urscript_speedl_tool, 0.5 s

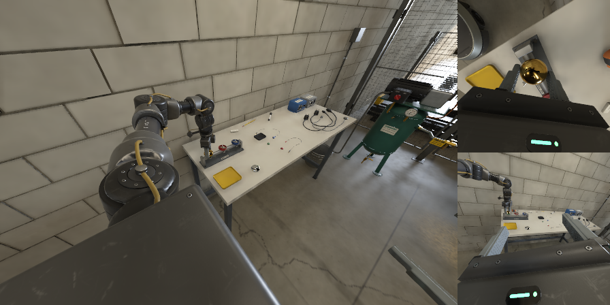R 321 256 92, -30 7 95, 87 -40 30, 110. L -118 578 668, 0 100 0, 8 0 100, 54. Camera 662, 0 66 75, 100 0 0

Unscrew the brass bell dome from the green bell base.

speedl(in_tool([0.000, 0.000, 0.000, 0.00, 0.00, 0.00]), a=5) # right
rq_move(0) # right
speedl(in_tool([0.001, 0.000, -0.001, 0.00, 0.00, -2.12]), a=5) # left
rq_move(144) # left
